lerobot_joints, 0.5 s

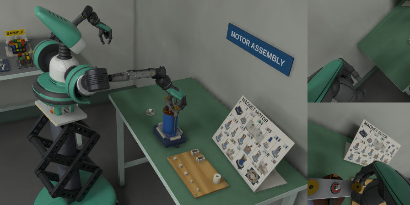R joints 38 131 -36 120 90 -54 59, 374 -525 234, -2 1 -100, 73 -69 -2, 18, tips 16 30 124, 24 63 125, 7 63 126, -10 40 61, -21 40 55. L joints 83 58 -35 123 -94 101 -146, 411 184 338, -1 0 -100, -91 42 1, 8, tips 15 -31 124, 15 -63 126, 7 -44 74, -10 -40 66, -22 -39 59. Torso joints 261. Base. Camera -631 -1512 1161, 55 64 -54, 77 -64 3
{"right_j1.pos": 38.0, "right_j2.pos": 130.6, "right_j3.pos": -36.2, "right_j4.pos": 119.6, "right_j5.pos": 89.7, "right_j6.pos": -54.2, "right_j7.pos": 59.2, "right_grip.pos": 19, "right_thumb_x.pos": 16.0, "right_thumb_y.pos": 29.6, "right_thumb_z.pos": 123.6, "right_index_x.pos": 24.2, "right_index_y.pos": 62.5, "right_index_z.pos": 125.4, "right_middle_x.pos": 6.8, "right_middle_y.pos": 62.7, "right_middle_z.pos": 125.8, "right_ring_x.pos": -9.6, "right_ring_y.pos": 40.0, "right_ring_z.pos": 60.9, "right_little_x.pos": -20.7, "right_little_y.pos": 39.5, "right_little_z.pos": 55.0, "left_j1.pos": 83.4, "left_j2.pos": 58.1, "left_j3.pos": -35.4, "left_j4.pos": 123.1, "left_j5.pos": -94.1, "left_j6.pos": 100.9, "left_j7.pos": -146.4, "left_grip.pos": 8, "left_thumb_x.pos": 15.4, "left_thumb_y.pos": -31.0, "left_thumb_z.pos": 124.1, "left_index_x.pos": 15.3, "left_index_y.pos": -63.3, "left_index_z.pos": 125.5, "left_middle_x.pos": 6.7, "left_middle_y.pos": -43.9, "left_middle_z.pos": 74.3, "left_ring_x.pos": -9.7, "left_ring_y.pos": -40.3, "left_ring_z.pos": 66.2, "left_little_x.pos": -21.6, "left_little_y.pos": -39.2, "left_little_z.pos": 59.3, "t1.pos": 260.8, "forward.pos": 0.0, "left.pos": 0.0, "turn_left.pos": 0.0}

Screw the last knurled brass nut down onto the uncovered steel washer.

{"right_j1.pos": 4.1, "right_j2.pos": 131.4, "right_j3.pos": -8.6, "right_j4.pos": 106.2, "right_j5.pos": 96.7, "right_j6.pos": -89.9, "right_j7.pos": 120.8, "right_grip.pos": 3, "right_thumb_x.pos": 16.4, "right_thumb_y.pos": 42.0, "right_thumb_z.pos": 119.8, "right_index_x.pos": 22.5, "right_index_y.pos": 53.9, "right_index_z.pos": 123.0, "right_middle_x.pos": 6.1, "right_middle_y.pos": 52.0, "right_middle_z.pos": 121.8, "right_ring_x.pos": -9.6, "right_ring_y.pos": 40.5, "right_ring_z.pos": 57.5, "right_little_x.pos": -20.8, "right_little_y.pos": 40.0, "right_little_z.pos": 52.1, "left_j1.pos": 83.6, "left_j2.pos": 58.0, "left_j3.pos": -35.3, "left_j4.pos": 123.2, "left_j5.pos": -94.0, "left_j6.pos": 101.1, "left_j7.pos": -146.3, "left_grip.pos": 8, "left_thumb_x.pos": 15.4, "left_thumb_y.pos": -31.3, "left_thumb_z.pos": 124.2, "left_index_x.pos": 14.8, "left_index_y.pos": -62.4, "left_index_z.pos": 125.0, "left_middle_x.pos": 6.7, "left_middle_y.pos": -43.9, "left_middle_z.pos": 74.3, "left_ring_x.pos": -9.6, "left_ring_y.pos": -40.3, "left_ring_z.pos": 66.1, "left_little_x.pos": -21.2, "left_little_y.pos": -38.9, "left_little_z.pos": 58.7, "t1.pos": 260.1, "forward.pos": -0.1, "left.pos": 0.1, "turn_left.pos": 0.0}
